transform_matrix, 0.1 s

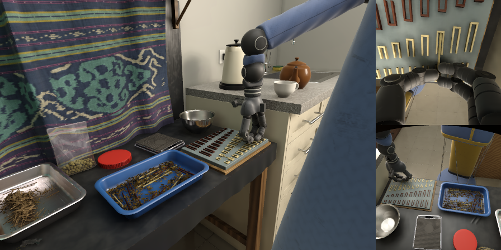R 608 -270 33, -6 -1 -100, 26 -96 0, 0, tips 0 -11 159, 15 9 161, -15 9 161. Base. Camera 49 311 385, 83 -45 -34, -49 -87 -4
matrix: 0.963 0.265 -0.056 0.608 0.265 -0.964 -0.011 -0.270 -0.057 -0.005 -0.998 0.033; gripper: 0.000; thumb: 0.000 -0.011 0.159; index: 0.015 0.009 0.161; middle: -0.015 0.009 0.161
base: 0.000 0.000 0.000

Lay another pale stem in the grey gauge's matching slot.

matrix: 0.963 0.265 -0.056 0.608 0.265 -0.964 -0.011 -0.270 -0.057 -0.004 -0.998 0.033; gripper: 0.004; thumb: 0.000 -0.014 0.159; index: 0.015 0.013 0.161; middle: -0.015 0.013 0.161
